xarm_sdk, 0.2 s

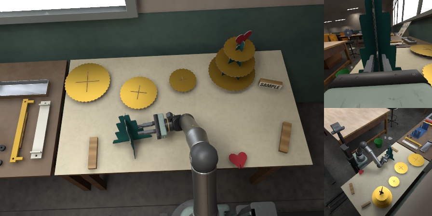R 305 -430 118, 99 13 0, 13 -99 0, 22. Base. Camera 183 52 1314, 1 -44 -90, -100 4 -3
arm.set_servo_cartesian([305.3, -430.3, 117.9, 179.2, -89.7, 8.4])
arm.set_gripper_position(171)
base.move(0.0, 0.0, 0.0)

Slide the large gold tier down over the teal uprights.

arm.set_servo_cartesian([296.0, -431.9, 117.9, 178.4, -89.6, 9.1])
base.move(0.1, 0.0, 0.0)
